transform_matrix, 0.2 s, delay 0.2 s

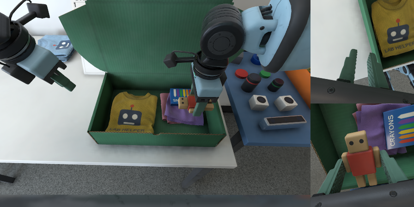R 458 -115 905, -1 0 -100, 100 -1 -1, 60. L 461 224 980, 23 -13 -96, -50 -87 0, 20. Base. Head 0 54. Camera 201 0 1260, 58 0 -81, 0 -100 0
right matrix: 0.012 1.000 -0.006 0.458 1.000 -0.012 0.004 -0.115 0.004 -0.007 -1.000 0.905; gripper: 0.060
left matrix: 0.835 -0.501 0.230 0.461 -0.483 -0.866 -0.132 0.224 0.265 -0.001 -0.964 0.980; gripper: 0.020
base: 0.000 0.000 0.000
head: 0.001 0.950

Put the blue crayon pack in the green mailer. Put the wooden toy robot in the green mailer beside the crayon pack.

right matrix: 0.012 1.000 -0.004 0.462 1.000 -0.012 0.006 -0.097 0.006 -0.004 -1.000 0.864; gripper: 0.056
left matrix: 0.835 -0.500 0.230 0.461 -0.482 -0.866 -0.133 0.224 0.266 0.000 -0.964 0.980
